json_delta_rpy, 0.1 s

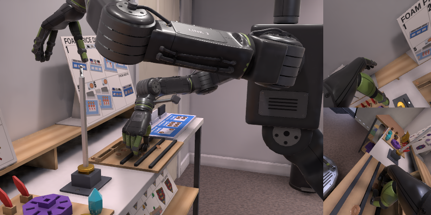R 422 10 8, -1 -1 -100, 3 100 -1, 17, tips 17 25 106, 17 69 108, 6 43 74, -10 40 66, -21 39 60. L 563 191 324, 0 0 -100, -100 0 0, 96, tips 15 12 123, 21 -106 124, 4 -106 125, -13 -107 122, -28 -104 102. Base. Camera 45 958 395, 30 -93 -22, -95 -31 1

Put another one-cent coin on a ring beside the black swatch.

{"right": {"position": {"x": 0.1, "y": -0.6, "z": -0.3}, "grip": 0.18}}
